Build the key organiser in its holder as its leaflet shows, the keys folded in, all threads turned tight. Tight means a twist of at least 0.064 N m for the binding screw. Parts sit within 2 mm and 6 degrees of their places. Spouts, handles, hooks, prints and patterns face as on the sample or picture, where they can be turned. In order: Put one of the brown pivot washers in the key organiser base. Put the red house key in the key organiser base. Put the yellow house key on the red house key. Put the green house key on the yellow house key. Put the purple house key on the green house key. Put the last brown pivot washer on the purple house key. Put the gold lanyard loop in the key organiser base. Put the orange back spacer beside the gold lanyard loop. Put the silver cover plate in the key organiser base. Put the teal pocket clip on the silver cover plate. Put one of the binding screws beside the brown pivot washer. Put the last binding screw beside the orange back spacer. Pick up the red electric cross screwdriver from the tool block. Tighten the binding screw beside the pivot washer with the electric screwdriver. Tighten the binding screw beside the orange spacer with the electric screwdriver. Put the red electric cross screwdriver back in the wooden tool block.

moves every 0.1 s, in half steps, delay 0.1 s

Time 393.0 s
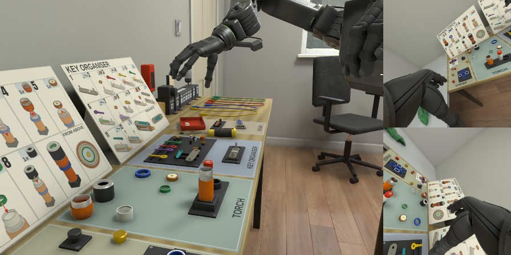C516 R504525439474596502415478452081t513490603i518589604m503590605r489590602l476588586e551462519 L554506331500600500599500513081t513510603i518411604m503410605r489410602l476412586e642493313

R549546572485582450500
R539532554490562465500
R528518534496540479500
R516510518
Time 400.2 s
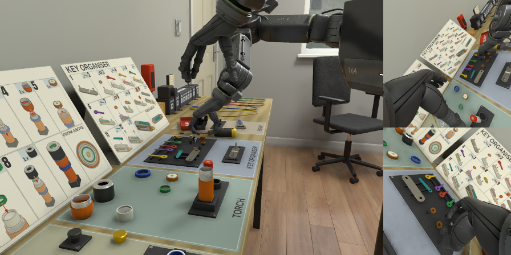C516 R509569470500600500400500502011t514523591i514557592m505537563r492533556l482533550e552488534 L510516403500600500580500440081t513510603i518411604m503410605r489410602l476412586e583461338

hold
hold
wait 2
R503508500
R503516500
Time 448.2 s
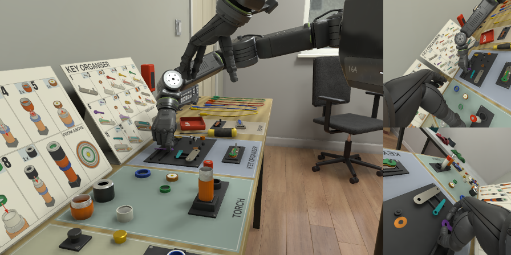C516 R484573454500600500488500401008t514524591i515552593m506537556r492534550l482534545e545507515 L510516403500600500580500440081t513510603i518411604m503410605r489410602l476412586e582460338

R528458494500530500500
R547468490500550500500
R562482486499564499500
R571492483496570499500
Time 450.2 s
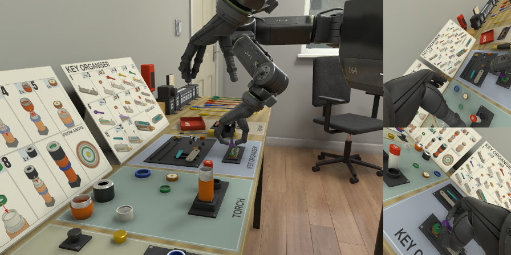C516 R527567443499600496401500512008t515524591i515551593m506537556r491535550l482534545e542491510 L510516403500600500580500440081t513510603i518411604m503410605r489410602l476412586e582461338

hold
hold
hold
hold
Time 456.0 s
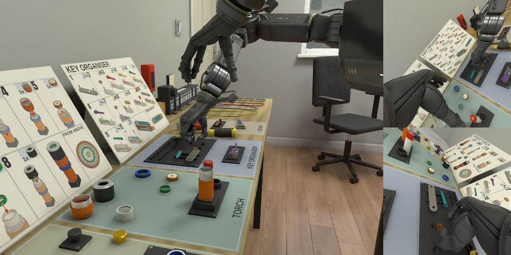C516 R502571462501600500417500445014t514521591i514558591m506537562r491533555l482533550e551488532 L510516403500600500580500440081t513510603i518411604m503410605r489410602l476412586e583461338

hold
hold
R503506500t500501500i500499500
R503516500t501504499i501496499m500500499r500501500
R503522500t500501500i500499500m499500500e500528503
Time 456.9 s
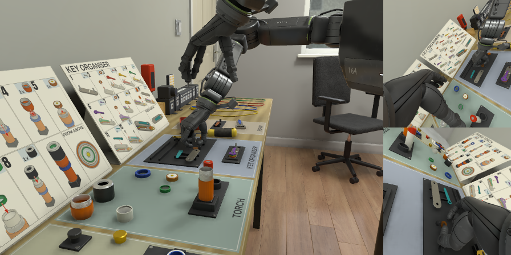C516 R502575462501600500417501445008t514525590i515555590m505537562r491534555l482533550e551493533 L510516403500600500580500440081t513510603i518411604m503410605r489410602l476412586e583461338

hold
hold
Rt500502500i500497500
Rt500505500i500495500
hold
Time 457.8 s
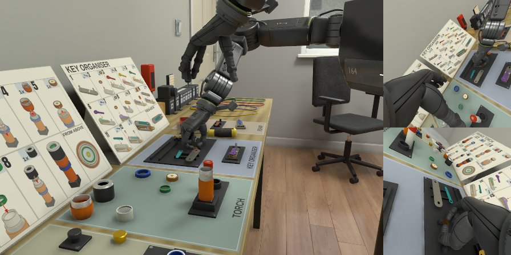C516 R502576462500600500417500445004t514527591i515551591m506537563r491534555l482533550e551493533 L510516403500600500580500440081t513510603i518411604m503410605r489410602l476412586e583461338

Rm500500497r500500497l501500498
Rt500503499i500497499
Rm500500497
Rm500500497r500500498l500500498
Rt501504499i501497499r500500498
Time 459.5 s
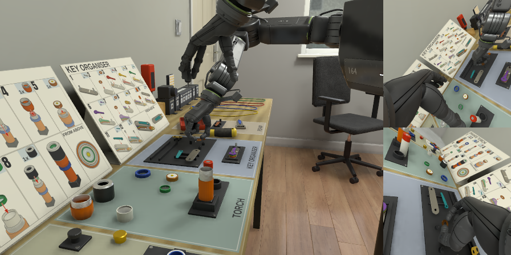C516 R505568460501600500411500454005t515526591i516550592m506537556r492535550l482534546e552491534 L510516403500600500580500440081t513510603i518411604m503410605r489410602l476412586e583461338

R571494446501568501500e466524438
R572498445500570503500e459512419
R571500446499570501500e456498399
R568500449500566500500e459472383
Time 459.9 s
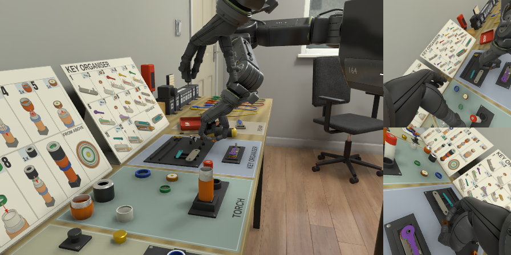C516 R518567450500600500400500495005t515526591i516550592m506537556r492535550l482534546e546494522 L510516403500600500580500440081t513510603i518411604m503410605r489410602l476412586e582461338

R557500458500556500500e466452381
R545500469503542500500e478444392
R531500480503530500500e487450417
R521498487501520499500e494462441
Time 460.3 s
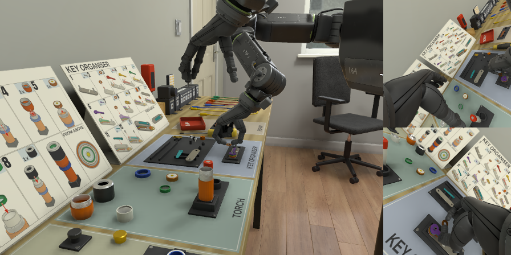C516 R526568444500600500403500522005t515526591i516550592m506537556r492535550l482534546e541486504 L510516403500600500580500440081t513510603i518411604m503410605r489410602l476412586e583461338

R513498493500512500500e497478466
Re499490484 L503500503
hold
hold
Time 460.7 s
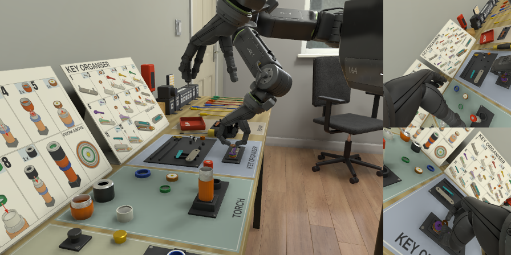C516 R527567443500600500404500527005t515526591i516550592m506537556r492535550l482534546e541483500 L510516403500600500580500440081t513510603i518411604m503410605r489410602l476412586e583461338

hold
R501506499e500500489
R501514496e499498482
R500518494e499496479
R500516497e500494477
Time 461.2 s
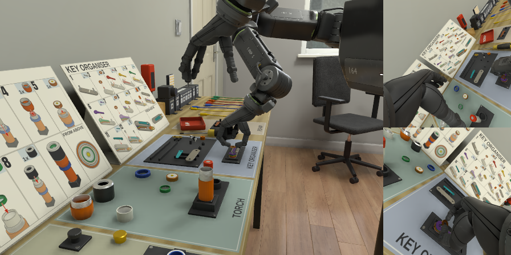C516 R527569443500600500404500527005t515526591i516550592m506537556r492535550l482534546e541483498 L510516403500600500580500440081t513510603i518411604m503410605r489410602l476412586e583461338

R500512500e500492483
R501510501e500490486
R500508503e500494489
R500506503
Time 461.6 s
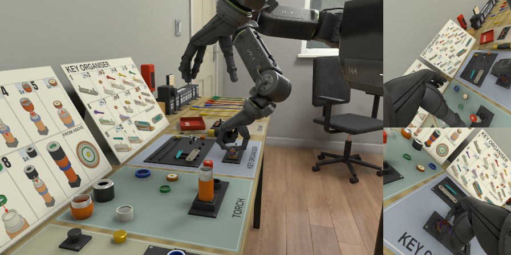C516 R527571442500600500404500527005t515526591i516550592m506537556r492535550l482534546e541481495 L510516403500600500580500440081t513510603i518411604m503410605r489410602l476412586e583461338

R500504503
R501504501
hold
hold
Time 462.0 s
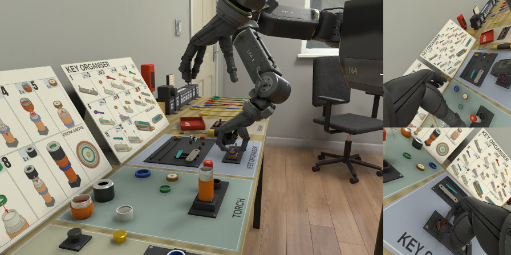C516 R527572443500600500404500527005t515526591i516550592m506537556r492535550l482534546e541481495 L510516403500600500580500440081t513510603i518411604m503410605r489410602l476412586e583461338

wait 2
Rt500502499i500498499
Rt499500500i500499500
Rt500499500i500501500
Rt500498500i500502500
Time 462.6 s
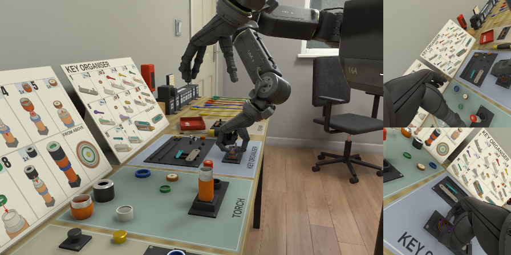C516 R527572443500600500404500527005t514526591i516550592m506537556r492535550l482534546e541482495 L510516403500600500580500440081t513510603i518411604m503410605r489410602l476412586e583461338

Rt500497500i500503500
Ri499505500m500500503r500500502l500500501
Rm500500505l500500502
hold
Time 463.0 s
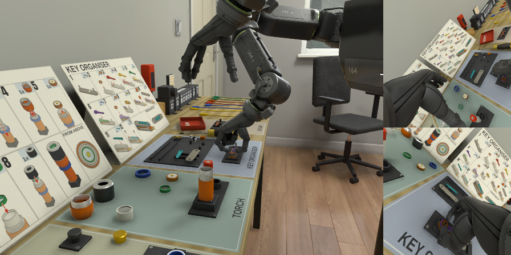C516 R527572443500600500404500527009t514523591i515554592m506537557r492535551l482534546e541482495 L510516403500600500580500440081t513510603i518411604m503410605r489410602l476412586e583461338

Rm500500503r500500502l500500502
Rm500500502
Rr500500502
Rr500500502l500500501
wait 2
R501486501t500499500i500502500r500499501l501500501
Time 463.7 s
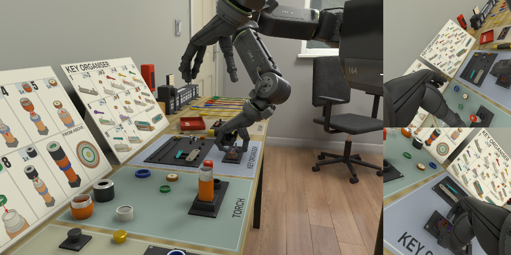C516 R527572443500600500404500527010t514523591i515555592m506537562r492535554l481534549e541482495 L510516403500600500580500440081t513510603i518411604m503410605r489410602l476412586e583461338

R499474504500496500500
R489466517500484500500
R474470534500468500500l500499500
R456480555500446500500
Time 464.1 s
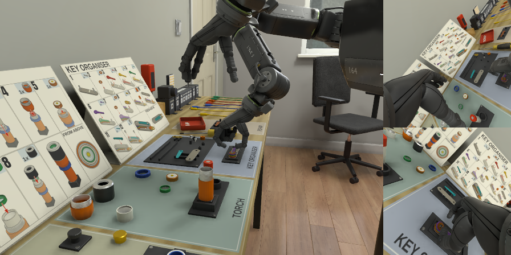C516 R526569444500600500403500523012t514522591i515557592m506537562r492534555l482534550e541479497 L510516403500600500580500440081t513510603i518411604m503410605r489410602l476412586e583461338

R440488571500428500500e529502640
R431494583500416500500e543526666
R428498589499412501500e555540666
R426500590499410501500e559534639
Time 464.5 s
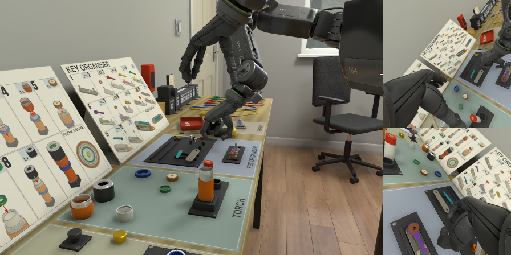C516 R516567454501600500401501484012t514522591i515557592m506537562r492534555l482533550e545478516 L510516403500600500580500440081t513510603i518411604m503410605r489410602l476412586e583461338

R428500589499412501500e552520601
R439498572499428501500e535504558
R452496554497444503500e518486524
R465496538497458503500e500466489
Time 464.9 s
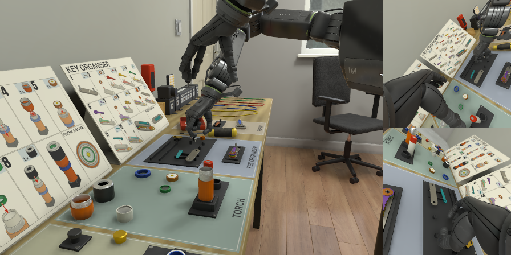C516 R504567468501600500421501439012t514522591i515557592m506537562r492534555l482533550e554481536 L510516403500600500580500440081t513510603i518411604m503410605r489410602l476412586e583461338

R469496534500464503500e492462475
R467496535500466503500e494482486
R460496540501458504500e508546525
R453496549500448503500
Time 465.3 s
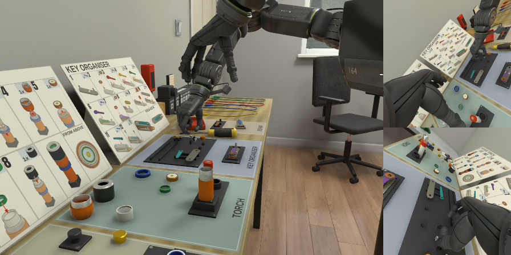C516 R499567473501600500433501426012t514522591i515557592m506537562r492534555l482533550e554477534 L510516403500600500580500440081t513510603i518411604m503410605r489410602l476412586e583461338

R453498555500442500500
R460500554497446500500
R473506538497460500500
R486512523499476501500
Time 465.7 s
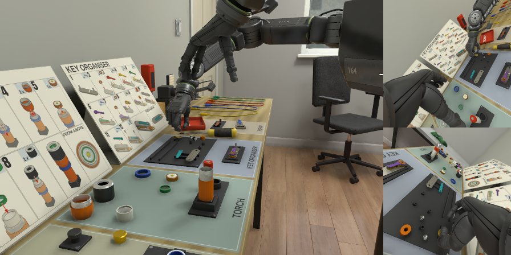C516 R491567482501600501457501410012t514522591i515557592m506537562r492534555l482533550e556491540 L510516403500600500580500440081t513510603i518411604m503410605r489410602l476412586e583461338

R494514508499488501500
hold
hold
R503500500
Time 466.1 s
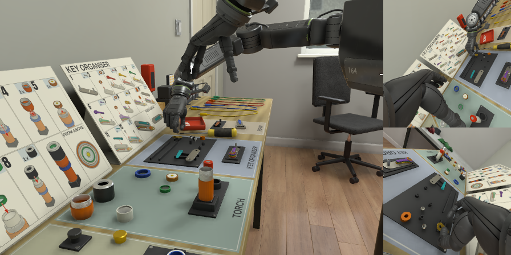C516 R490569483500600500464500407012t514522591i515557592m506537562r492534555l482533550e556497539 L510516403500600500580500440081t513510603i518411604m503410605r489410602l476412586e583461338

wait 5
R503498497
hold
hold
hold
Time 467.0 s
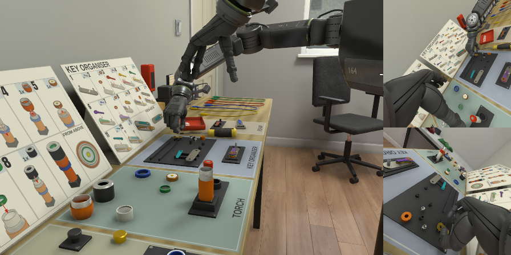C516 R490570483500600500464500407012t514522591i515557592m506537562r492534555l482533550e556497539 L510516403500600500580500440081t513510603i518411604m503410605r489410602l476412586e583461338

R503506500
R503516500500498500500
R504522501
R503522500
R503516500
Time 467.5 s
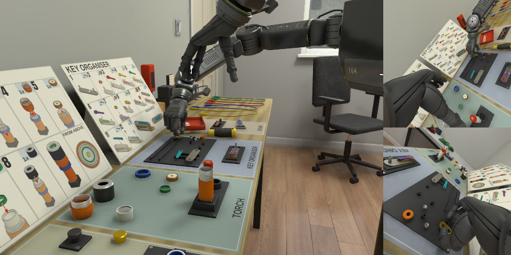C516 R490573483500600500465500406012t514522591i515557592m506537562r492534555l482533550e555499539 L510516403500600500580500440081t513510603i518411604m503410605r489410602l476412586e583461338

R504512499
R503508500
hold
R501500499
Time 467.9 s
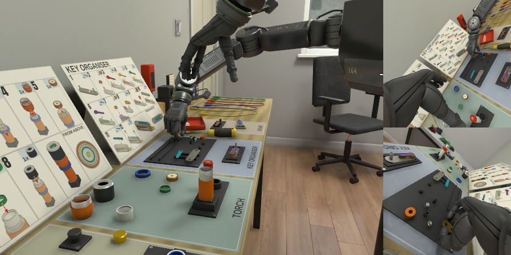C516 R490574483500600500465500406012t514522591i515557591m506537562r492534555l482533550e555500538 L510516403500600500580500440081t513510603i518411604m503410605r489410602l476412586e583461338

hold
Ri499500500
hold
Rt500505500i500495500
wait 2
Ri500495500
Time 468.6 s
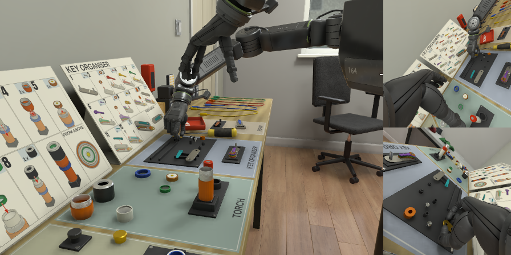C516 R490574483500600500465500406006t514526591i515553591m506537562r492534555l482533550e555500538 L510516403500600500580500440081t513510603i518411604m503410605r489410602l476412586e583461338

hold
Rt500497500i500499500
Rt501501498i501498498m500500499r500500499
Rt501503497i501497497m500500497r500500497l501500498
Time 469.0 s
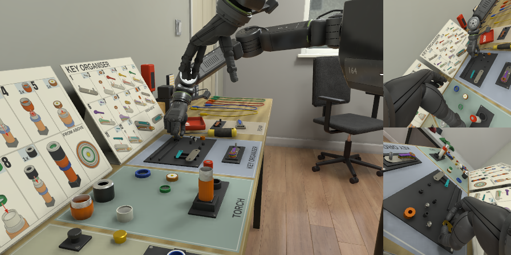C516 R490574483500600500465500406006t514525591i515551592m506537562r492534555l482533550e555500538 L510516403500600500580500440081t513510603i518411604m503410605r489410602l476412586e583461338

Rt501505498i501495498
Rm500500497
Rm500500497r500500498l501500498
Rt500505498r500500498
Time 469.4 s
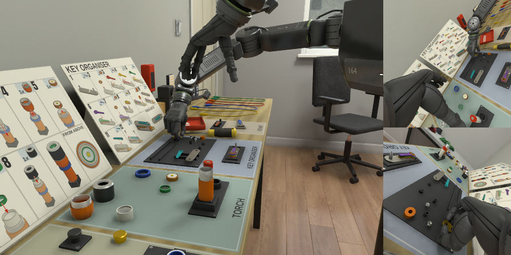C516 R490574483500600500465500406006t515525590i515550591m506537558r492534552l483533547e555500538 L510516403500600500580500440081t513510603i518411604m503410605r489410602l476412586e583461338

Rm500500497r500500498l500500498
Rr500500498l500500498
hold
R503492500m500500498r500500498l500501498
R503482500
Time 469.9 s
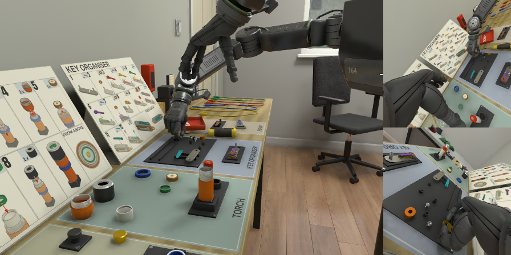C516 R490574483500600500465500406006t515525590i515550592m506537555r492533549l482533545e555500538 L510516403500600500580500440081t513510603i518411604m503410605r489410602l476412586e583461338

R504468499e500480503
R508456494500506500500m500501499r500501499l500501499e506466508
R527456485500524500500
R545464475499542499500
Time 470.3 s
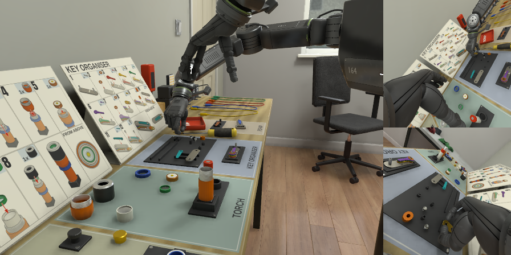C516 R491570483500600500464500407006t515525590i515550592m506537553r492534548l482534543e556497539 L510516403500600500580500440081t513510603i518411604m503410605r489410602l476412586e583461338

R559478466496552499500e517440520
R561488465494554497500r499501499l500501500e508430503
R561494465493552496500e503438494
R562498463493550496500
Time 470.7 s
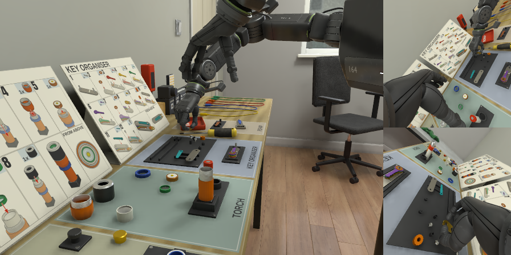C516 R499566478500600499439499420006t515525590i515550592m506538553r492535547l482535543e558487543 L510516403500600500580500440081t513510603i518411604m503410605r489410602l476412586e582460338

R564500462493552496500
R565500461493556499500
R565498461493564499500
R568496458493570501500
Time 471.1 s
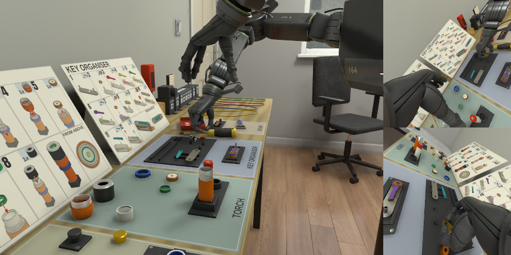C516 R510567472502600495419499441006t515525590i515550592m506538553r491535547l482535543e560485545 L510516403500600500580500440081t513510603i518411604m503410605r489410602l476412586e582461338

R572496456493574501500
R575498453492574500500
R574498455492572500500
R569500459493564499500
